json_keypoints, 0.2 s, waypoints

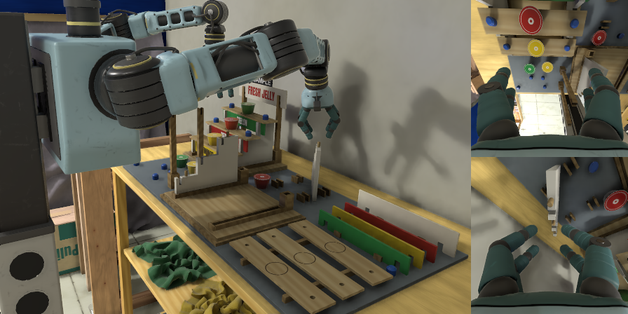R 654 -46 186, 26 9 -96, -72 68 -14, 34, tips 19 -25 131, 19 25 131, -19 25 131, -19 -26 131. L 479 232 269, 0 0 -100, 0 -100 0, 112, tips 19 66 131, 19 -66 131, -19 -66 131, -19 66 131. Base. Camera -164 -862 477, 53 79 -31, 84 -55 3
{"right": {"points": [622.1, -56.4, 301.0, 673.2, -64.6, 189.4, 634.3, -27.5, 182.1], "thumb": [18.6, -25.3, 130.6], "index": [18.6, 25.1, 131.2], "middle": [-18.6, 25.3, 131.3], "ring": [-18.6, -25.6, 130.8]}, "left": {"points": [479.2, 232.3, 389.2, 479.0, 166.3, 269.2, 478.9, 298.0, 269.1], "thumb": [18.6, 66.1, 131.0], "index": [18.6, -66.1, 131.0], "middle": [-18.6, -66.1, 131.0], "ring": [-18.6, 66.1, 131.0]}, "base": [0.0, 0.0, 0.000]}

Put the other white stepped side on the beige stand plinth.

{"right": {"points": [622.7, -56.2, 257.6, 671.0, -61.9, 145.5, 637.5, -30.0, 139.2], "thumb": [18.6, -21.4, 130.6], "index": [18.6, 20.2, 131.2], "middle": [-18.6, 20.4, 131.3], "ring": [-18.6, -21.7, 130.8]}, "left": {"points": [479.6, 232.4, 389.0, 479.3, 166.4, 269.0, 479.2, 298.1, 269.0]}, "base": [0.1, 0.0, 0.000]}
